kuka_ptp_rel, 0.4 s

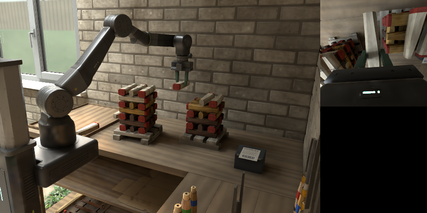R joints 21 53 41 0 86 -22, 666 -297 312, -1 0 -100, 3 -100 0, 39. Torso joints 518. Base. Camera -689 -893 625, 84 45 -29, 48 -88 1

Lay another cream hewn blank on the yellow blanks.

PTP_REL {A1 5.07, A2 7.74, A3 -11.87, A4 -0.03, A5 4.10, A6 -5.08}
GRIP(26.2)
